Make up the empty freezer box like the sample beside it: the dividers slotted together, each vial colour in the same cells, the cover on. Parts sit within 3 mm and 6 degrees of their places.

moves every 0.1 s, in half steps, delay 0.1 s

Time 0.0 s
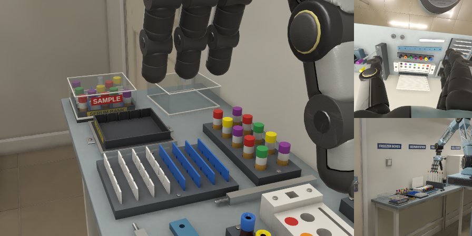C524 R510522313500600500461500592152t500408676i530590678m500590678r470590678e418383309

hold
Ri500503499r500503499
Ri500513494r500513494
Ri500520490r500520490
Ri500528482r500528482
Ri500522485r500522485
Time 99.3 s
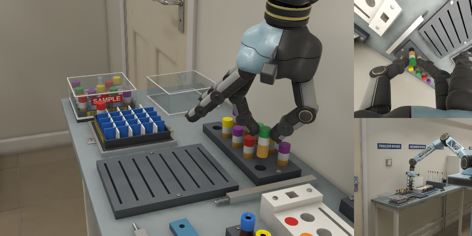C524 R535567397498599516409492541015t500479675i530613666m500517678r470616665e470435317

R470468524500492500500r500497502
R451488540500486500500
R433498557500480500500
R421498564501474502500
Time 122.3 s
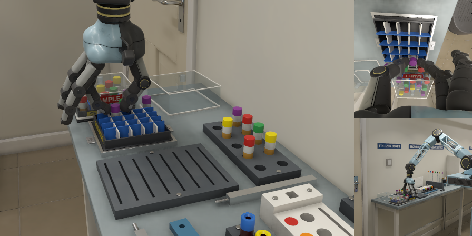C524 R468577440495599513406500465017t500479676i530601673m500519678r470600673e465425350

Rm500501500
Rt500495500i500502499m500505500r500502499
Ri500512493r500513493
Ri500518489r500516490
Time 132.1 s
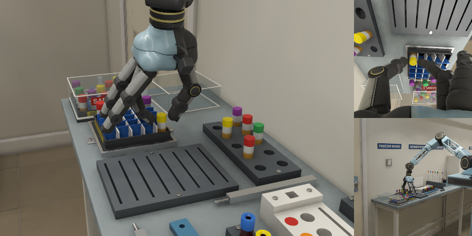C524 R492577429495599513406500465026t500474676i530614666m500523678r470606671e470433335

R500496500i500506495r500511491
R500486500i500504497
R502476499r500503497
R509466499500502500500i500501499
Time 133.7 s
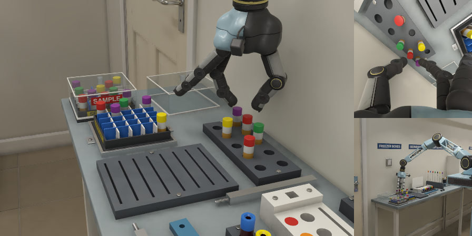C524 R533570431505599513409499540027t500473676i530622659m500524678r470622660e472437344

R503528501
R500524500r500504497
R500520500
hold
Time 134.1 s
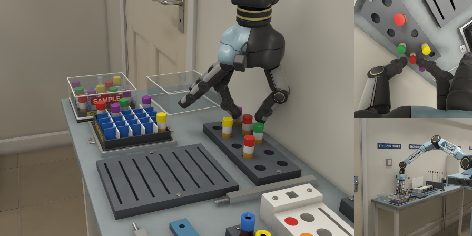C524 R534577431506599512409500541027t500473676i530622659m500524678r470626656e474442346

Rr500499501
R499500498
hold
hold
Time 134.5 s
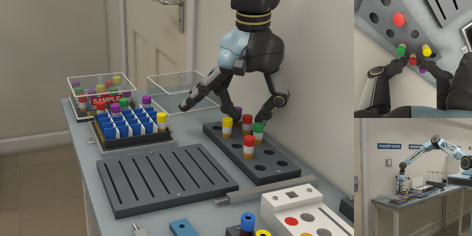C524 R534577431506599513409500541027t500473676i530622659m500524678r470624657e474442346

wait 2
Rt500504500i500502498m500497500
R500502500t500506500m500495500
hold
Rt500506500m500495500
Rt500502499m500498499
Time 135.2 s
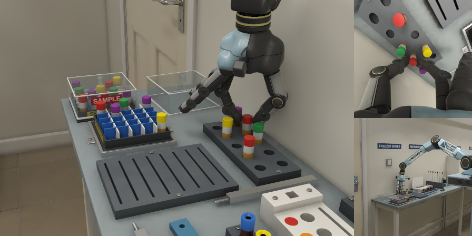C524 R534578430506599513409500541018t500478676i530621660m500520678r470625657e474442346

R500496500t500504498i500501499m500494498r500498502
R500488500t500505498i500497503m500492497r500494505
R500474500i500494505r500491508
R500454500i500493505r500491507
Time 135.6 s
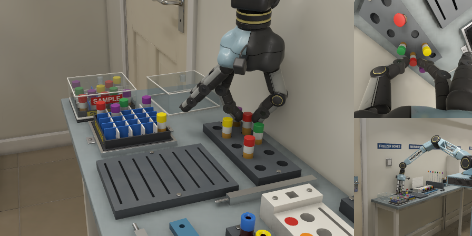C524 R534576430506599513409500541015t500480675i530619662m500518678r470621660e474442346

R498438501i500494505r500492506
R493436500i500496503r500493505
R486446499500498500500i500494504r500493505
R463468500500492500500i500496502r500494504
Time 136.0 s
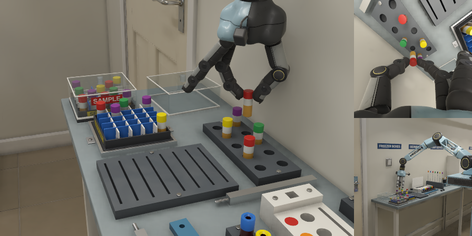C524 R533562430506599513409501541015t500480675i530612668m500518678r470610668e469432343

R438486501500486500500e485470481
R413496501501476502500i500496502
R400498502501468502500i500494504r500498501
R393500502498462501500
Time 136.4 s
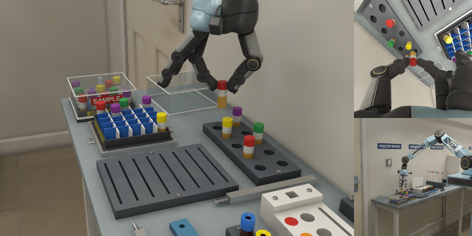C524 R518561431504599514404500528015t500480675i530607670m500518678r470607671e467427340

R392500504498460501500
R394500503501458502500i500499500r500498501
R394500501501458502500
R394500501499460503500
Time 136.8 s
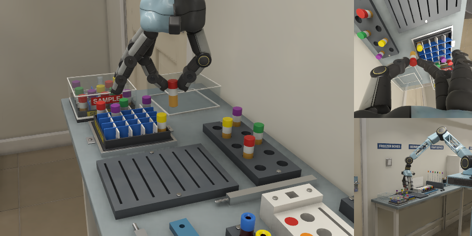C524 R492561431500599514400501493015t500480675i530602673m500518678r470604672e461418337

R394500503499462503500i500497501r500498501e490486494
R400502502499468503500e490486499
R410502501500474500500e490486506
R432510502500482500500r500498501e497494511
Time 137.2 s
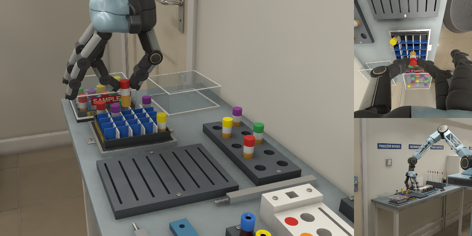C524 R472561431497599513404501471015t500480675i530600674m500518678r470603673e459415337

R457522502499492503500e504506514
R482528501
R496526500
R500514500500498500500
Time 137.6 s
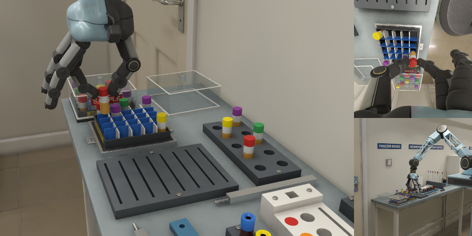C524 R464566432495599513406500465015t500480675i530600674m500518678r470601673e459416341

hold
hold
hold
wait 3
R502506499
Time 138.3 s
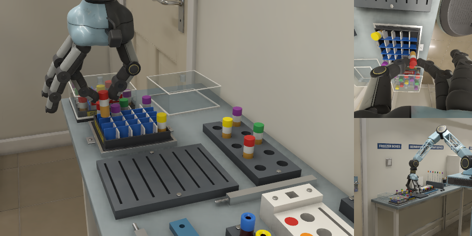C524 R464567432496599513406500465015t500480675i530600674m500518678r470601673e459416341

R503510501
R501514502
R500516500
R499518498
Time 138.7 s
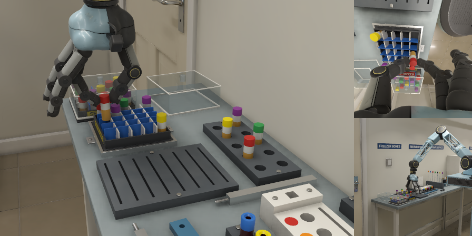C524 R464570432496599513406500465015t500480675i530600674m500518678r470601673e461418343

R497522499
R498524501
R500526500
R502520499
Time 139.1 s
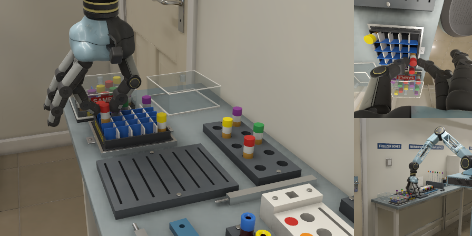C524 R464575432495599513406500465015t500480675i530600674m500518678r470601673e462421345

R500514500
hold
hold
hold
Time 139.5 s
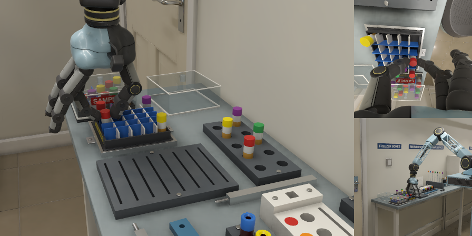C524 R464577432495599513406500465015t500480675i530600674m500518678r470601673e463422346

Rt500502500m500496499
Rt500499500m500499500
R500498500m500501500
hold
Rt500499500m500501500
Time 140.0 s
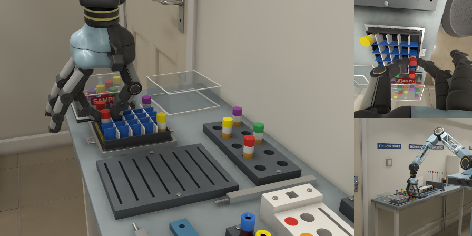C524 R464577432496599513406500465017t500479676i530600674m500520678r470601673e463421346

Rm500501500
Rt500495500m500504500
Rt500496500
Rt500496500i500509495r500509495
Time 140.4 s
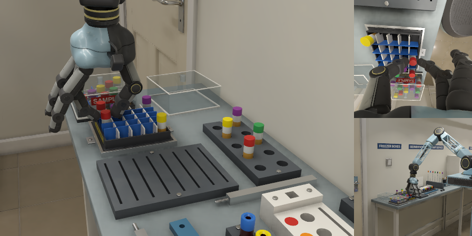C524 R464577432496599513406500465023t500476676i530600674m500523678r470601673e463421346

Ri500515491r500516490
Ri500516490m500501500r500516489
Rt500499500i500514490r500512491
R500494500i500511492r500509492
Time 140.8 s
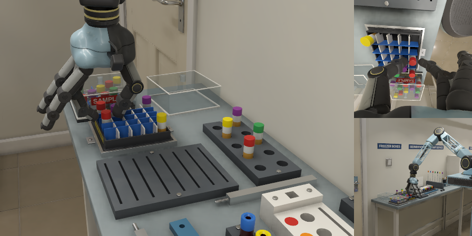C524 R464577432495599513406500465027t500474676i530616664m500524678r470617663e463421346

R499484498i500508494r500507494
R503472498500502500500i500505496
R511462498
R529464497501508502500
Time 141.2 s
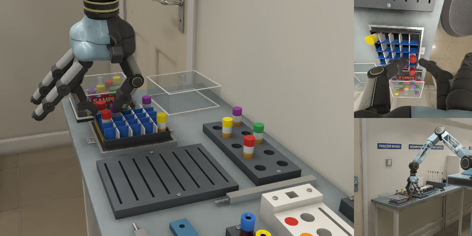C524 R465571432496599513406501465027t500474676i530625657m500524678r470624657e461418343

R550480494501516502500
R570494494500528504500
R587500494500538504500
R596500491500546504500
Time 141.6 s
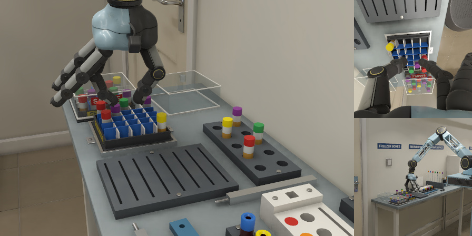C524 R480568431496599514401498485027t500474676i530625657m500524678r470624657e463421339

R598500490502552503500e513518490
R600500489502556503500e512518493
R598498490500556504500e512518500
R596500491499552503500
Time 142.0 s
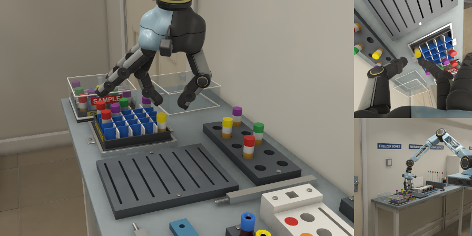C524 R499568429498599516402494521028t500473676i530625657m500524678r470624657e465424337

R596502491501546502500
R585502491501538502500
R569504492501528502500
R549514497500516500500
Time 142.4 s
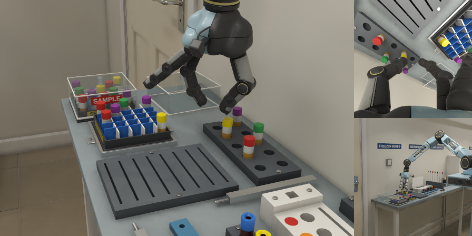C524 R519569427500599517415491551028t500473676i530625657m500524678r470624657e468429338

R527526498499506498500
R511532498
R504528500
R502524499
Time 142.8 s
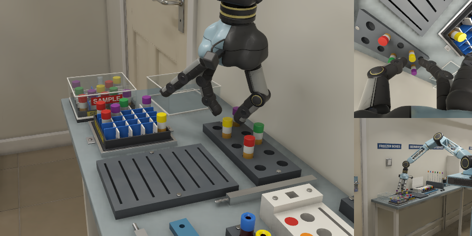C524 R524575426500599516417491555028t500473676i530625657m500524678r470624657e471435340

R500522500
R498514501
hold
hold
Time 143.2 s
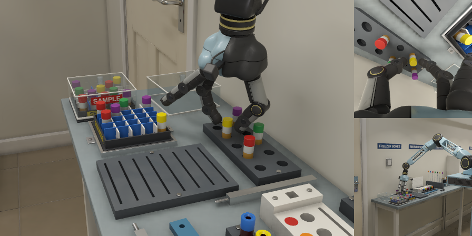C524 R524578426501599516417491555028t500473676i530625657m500524678r470624657e472437341

R500500500
hold
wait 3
Rt500504500m500497500
R500498500t500505500m500495500
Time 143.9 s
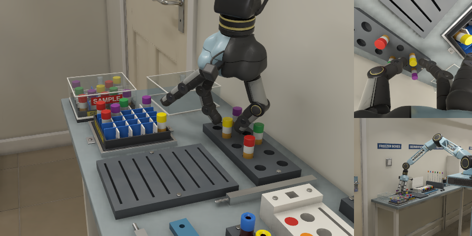C524 R524578426501599516417492555027t500474676i530625657m500524678r470624657e472437341

Rt500505500
Rt500505500m500495500
Rt500501500m500499500
R500498500t500504499i500498501m500494498r500497502
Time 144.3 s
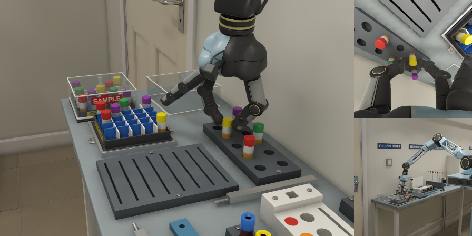C524 R524578426501599516417492555017t500479676i530625657m500520678r470624657e472437341

R500488500t500505498i500494505m500492497r500493506
R500474500i500491507r500492506
R500456500i500494505r500492506
R500442500i500497502r500492506
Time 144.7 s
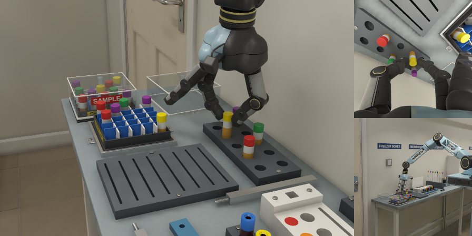C524 R524574427501599516417492555015t500480676i530614666m500518678r470617663e471435341

R497438499i500499500r500492505
R489444502r500492505
R473464506501490502500i500496503r500492505
R455486510499480503500i500493504r500494504e495490487
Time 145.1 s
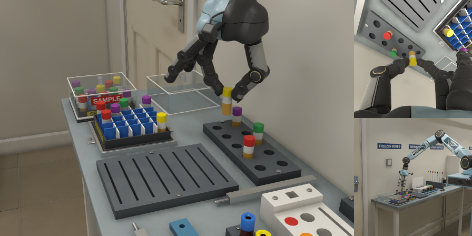C524 R521561427500599517416491553015t500480676i530611668m500518678r470607670e466426338

R435496515500464500500r500494504e496494486
R416498518500450500500i500498501r500495503
R407498519500442500500i500497502
R405500520500436500500i500496502
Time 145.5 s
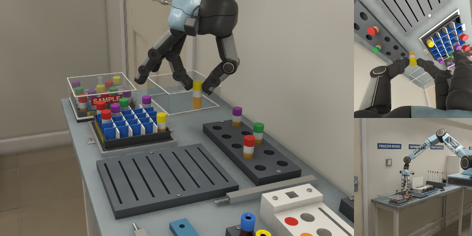C524 R504560431495599516403492521015t500480676i530605671m500518678r470601674e465425335

R405502520501434502500i500497502
R405500520499438503500
R414500519499448503500i500498500
R428502516499462503500i500499500
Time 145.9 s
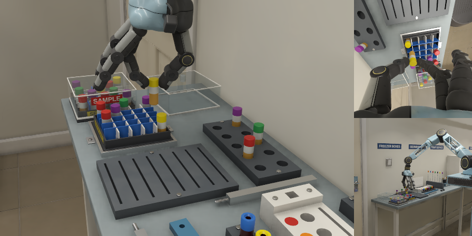C524 R484561435489599511403492475015t500480676i530602673m500518678r470600674e466425336

R450512510501478502500
R472520507500490500500i500499500
R486526504500496500500
R494526501
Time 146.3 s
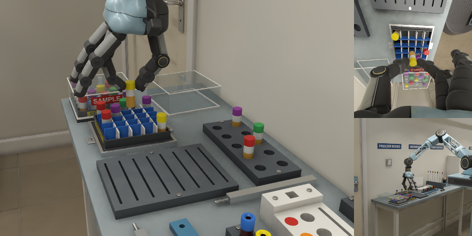C524 R476564436487599510407492464015t500480676i530600674m500518678r470600674e466426338

R500516500
hold
hold
hold
hold
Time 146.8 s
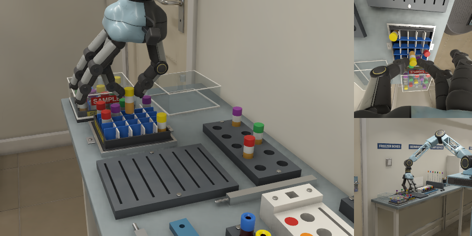C524 R476567437487599510407492464015t500480676i530599674m500518678r470600674e467428339

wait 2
R501506497e505510497
R502510499
R502514499
R500514500
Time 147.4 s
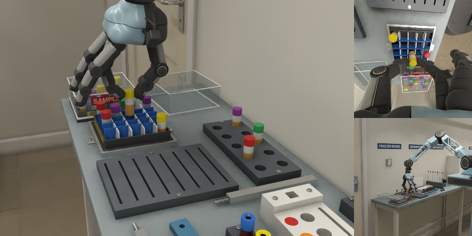C524 R476568436487599510407492464015t500480676i530599674m500518678r470600674e468430339

R500518500
R500522500
R500526500
R500526500
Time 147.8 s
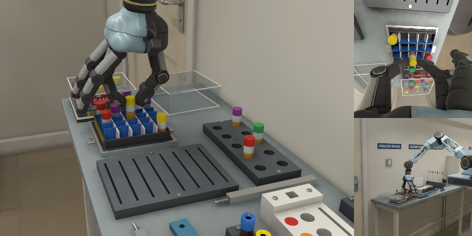C524 R476573436487599510407491465015t500480676i530599674m500518678r470600674e470432340

R499520498
R499514498
hold
hold
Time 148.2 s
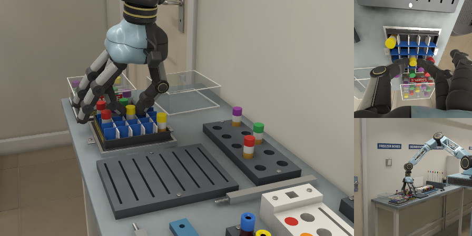C524 R476576436487599510407492465015t500480676i530599674m500518678r470600674e470434341

hold
Rt500503499m500495499
Rt500501500m500498500
Rt500499500m500501500
hold
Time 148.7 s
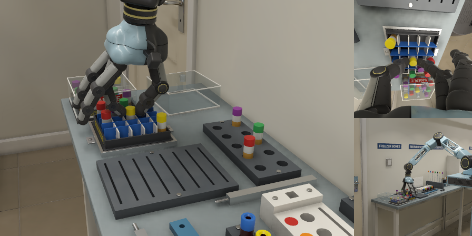C524 R476577436487599510407492465016t500479676i530599674m500519678r470600674e470434341

Rt500499500
Rt500499500m500501500
Rt500496500m500503500
Rm500504500
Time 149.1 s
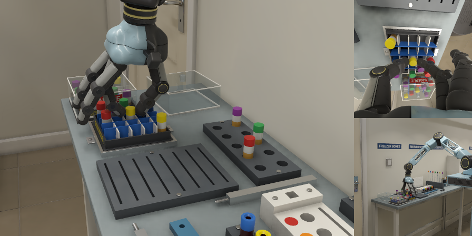C524 R476577436487599510407492465019t500478676i530599674m500520678r470600674e470434341

Rt500496500i500508496r500508495
Ri500517490r500516490
Ri500516490
R500498500i500513491m500501500r500513491
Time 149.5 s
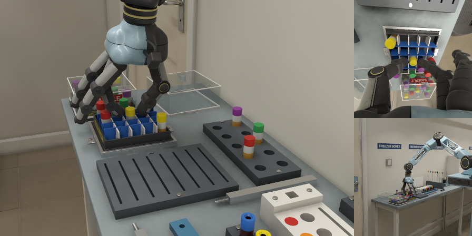C524 R476577436487599510407492465026t500474676i530610668m500524678r470610668e470434341

R500496500i500510493r500509493
R500488500i500508494r500508494
R500478500i500505496
R508466498i500502498r500503497
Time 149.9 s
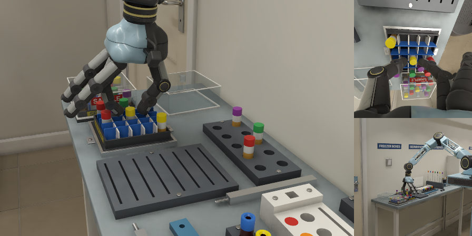C524 R476575436487599510407492465027t500474676i530623659m500524678r470623659e470432341

R522462494500504500500i500503497
R544472488500512500500r500501499
R564488484499520498500
R582498478500528496500
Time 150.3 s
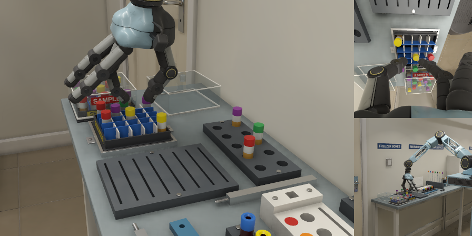C524 R483568434488599511405492470027t500474676i530622659m500524678r470624657e468430337

R590500476500534496500
R596500475500540496500e505508488
R596500475500542496500
R595502473499544494500
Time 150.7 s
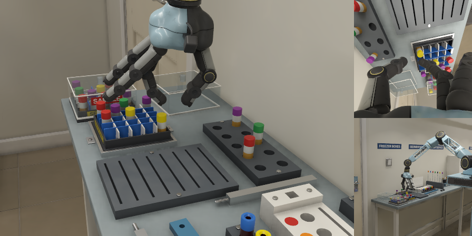C524 R501568430493599513400494493027t500474676i530622659m500524678r470625657e469431335

R594500476499544494500
R594498476499540494500
R593500477500534493500
R580502479501528495500
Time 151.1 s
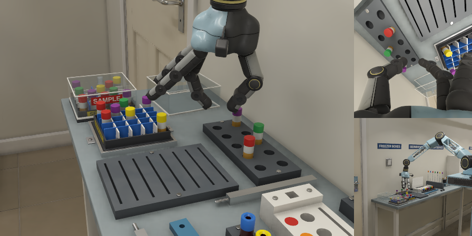C524 R525568424502599513404498529027t500474676i530622659m500524678r470625657e470434336

R566508483500522496500
R544520488498512497500
R522530494
R508532498
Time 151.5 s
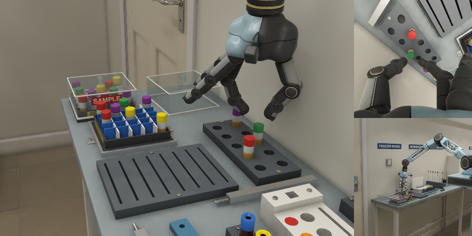C524 R537570421505599513409499541027t500474676i530622659m500524678r470625657e472438338

R500528500
R498522501
R498516501
R500510500
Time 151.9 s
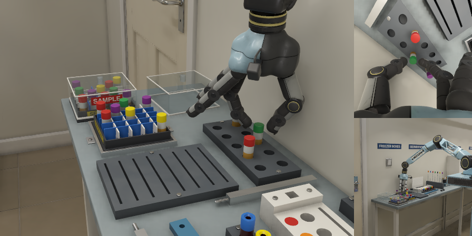C524 R538577421506599512409500541027t500474676i530622659m500524678r470625657e474442339

hold
hold
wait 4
Rt500504500i500503498m500497500
Rt500505500m500495500
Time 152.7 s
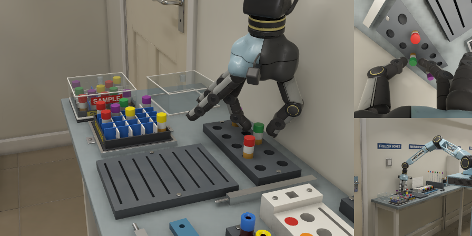C524 R538578421506599512409500541027t500474676i530622659m500524678r470625657e474442339

Rt500505500
Rt500505500m500495500
Rt500501500m500499500
R500498500t500504499i500497503m500494498r500497503
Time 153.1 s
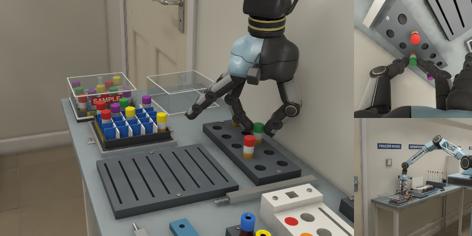C524 R538578421506599512409500541017t500479676i530624657m500519678r470625657e474442339

R500488500t500505498i500493506m500493497r500493506
R499474498i500493506m500492497r500493506e496490489
R499456498i500492506r500492506
R500442500i500492506r500492506
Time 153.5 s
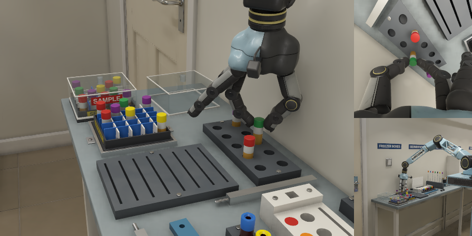C524 R538573420506599512409500541015t500480675i530617663m500518677r470617663e473439337

R497438502i500492506r500492506
R489444502i500492505r500492505
R470462504501494502500i500492505r500494504
R444484507501486502500
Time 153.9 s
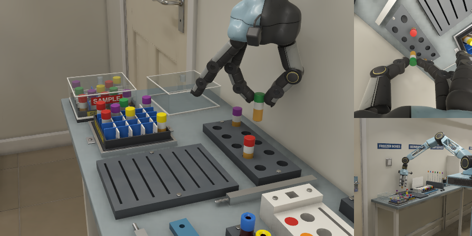C524 R536562421506599513409500540015t500480675i530609669m500518677r470609669e470433336

R420496509500476500500i500493504m500494498r500495503
R405498511500468500500
R399498512500462500500
R399500512501460502500e487480482
